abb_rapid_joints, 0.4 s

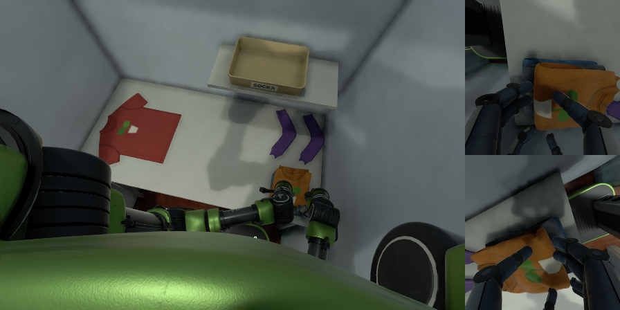R joints 11 -37 118 -5 -39 -166, 299 -258 98, 7 7 -100, -93 36 -4, 29, tips 0 -24 145, 12 22 146, -12 23 146. L joints -68 -2 92 -40 -67 -105, 302 -154 97, 7 -12 -99, 99 -7 8, 30, tips 0 24 145, 12 -23 147, -12 -23 146. Torso joints 765. Base. Camera 88 10 967, 39 8 -92, 19 -98 0
T_ROB_R: MoveAbsJ [10.8,-36.9,118.4,-4.8,-38.9,-165.5], vmax, fine, tool0;
T_ROB_R: g_MoveTo 29.3;
T_ROB_R: Set_thumb [0.0,-23.8,145.4];
T_ROB_R: Set_index [11.5,22.3,146.4];
T_ROB_R: Set_middle [-11.5,22.8,146.5];
T_ROB_L: MoveAbsJ [-68.3,-1.9,91.7,-39.9,-67.2,-104.9], vmax, fine, tool0;
T_ROB_L: g_MoveTo 29.7;
T_ROB_L: Set_thumb [0.0,23.9,145.1];
T_ROB_L: Set_index [11.5,-22.9,146.6];
T_ROB_L: Set_middle [-11.5,-23.0,146.4];
Set_torso [765.0];
Set_base [0.0,0.0,0.0];

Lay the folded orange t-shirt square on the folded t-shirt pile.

T_ROB_R: MoveAbsJ [10.7,-36.4,117.2,-5.1,-39.2,-165.3], vmax, fine, tool0;
T_ROB_R: g_MoveTo 29.7;
T_ROB_R: Set_thumb [0.0,-24.1,145.5];
T_ROB_R: Set_index [11.5,22.5,146.0];
T_ROB_R: Set_middle [-11.5,23.1,146.1];
T_ROB_L: MoveAbsJ [-68.0,-1.6,90.6,-38.6,-66.7,-104.9], vmax, fine, tool0;
T_ROB_L: g_MoveTo 30.0;
T_ROB_L: Set_thumb [0.0,24.1,145.2];
T_ROB_L: Set_index [11.5,-22.9,147.3];
T_ROB_L: Set_middle [-11.5,-23.2,146.4];
